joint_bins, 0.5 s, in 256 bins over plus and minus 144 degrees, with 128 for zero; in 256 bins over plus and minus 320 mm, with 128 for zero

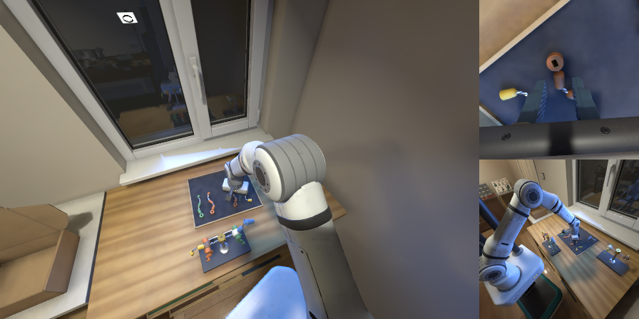R joints -75 46 99 0 35 34, 208 538 836, 0 0 -100, -65 76 0, 31. Torso joints 516. Base. Head 52 47. Camera -27 213 1547, 42 53 -73, 78 -62 0

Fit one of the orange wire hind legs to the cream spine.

128 129 128 128 127 128 71 128 128 128 128 128 128
